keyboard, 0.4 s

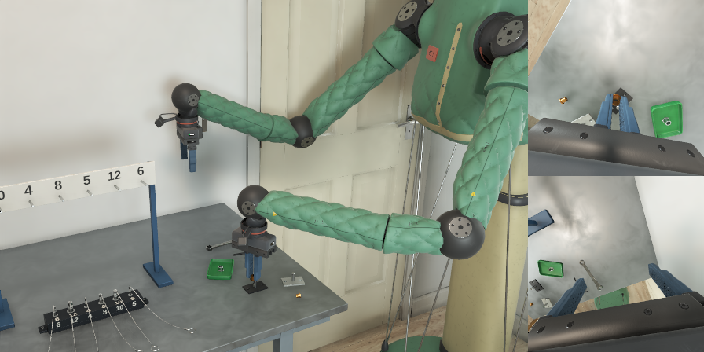R -232 664 1814, 0 100 0, -33 0 94, 110. L -19 837 1422, -1 100 -1, -85 0 52, 13. Camera 901, 0 36 93, 100 -1 0

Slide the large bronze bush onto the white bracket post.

L> d78 f1 w46 x13
